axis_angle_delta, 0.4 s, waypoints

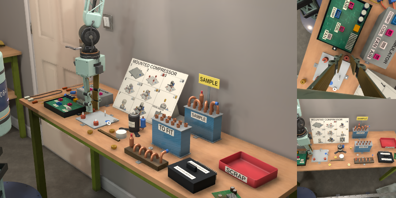R 494 151 738, 0 0 -100, 52 86 0, 34. Base. Camera 815 -1655 1458, -3 93 -35, 100 3 0

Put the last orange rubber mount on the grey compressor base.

position: 0.0 0.0 0.0; gripper: 1.8
